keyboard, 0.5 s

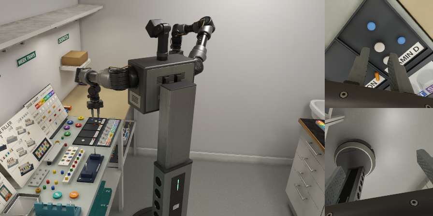R 132 644 2263, 0 100 0, 82 0 58, 110. L -449 981 1995, 0 100 0, 89 0 45, 29. Base. Camera 1932, 2 41 91, 100 -5 0

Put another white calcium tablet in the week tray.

L> f29 w1
